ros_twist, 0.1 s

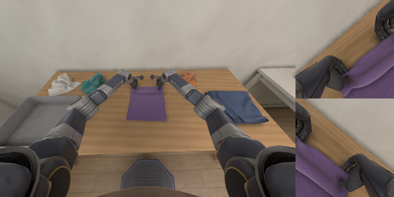R 712 -95 820, -6 7 -100, 99 10 -5, 29, tips 15 24 124, 21 67 125, 4 68 125, -12 65 122, -28 66 109. L 706 103 819, -6 -7 -100, -99 11 6, 10, tips 16 -38 121, 21 -61 123, 4 -66 124, -12 -65 122, -28 -67 110. Base. Head 0 52. Camera 108 0 1427, 62 0 -79, 0 -100 0

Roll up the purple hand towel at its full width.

right_twist: {linear: {x: 0.005, y: 0.003, z: 0.003}, angular: {x: 0.00, y: 0.00, z: 0.00}}
right_gripper: {position: 0.000}
right_thumb: {thumb_x: 0.015, thumb_y: 0.112, thumb_z: -0.061}
right_index: {index_x: -0.005, index_y: -0.057, index_z: -0.027}
right_middle: {middle_x: -0.001, middle_y: -0.029, middle_z: -0.012}
right_ring: {ring_x: 0.000, ring_y: 0.000, ring_z: 0.000}
right_little: {little_x: 0.000, little_y: 0.000, little_z: 0.000}
left_twist: {linear: {x: 0.009, y: 0.001, z: 0.001}, angular: {x: 0.00, y: 0.00, z: 0.00}}
left_gripper: {position: 0.000}
left_thumb: {thumb_x: -0.001, thumb_y: -0.010, thumb_z: 0.000}
left_index: {index_x: -0.001, index_y: 0.017, index_z: -0.005}
left_middle: {middle_x: 0.000, middle_y: 0.016, middle_z: 0.001}
left_ring: {ring_x: 0.000, ring_y: 0.026, ring_z: 0.000}
left_little: {little_x: -0.002, little_y: 0.019, little_z: 0.000}
cmd_vel: {linear: {x: 0.000, y: 0.000}, angular: {z: 0.00}}
head: {pan: 0.00, tilt: 0.00}
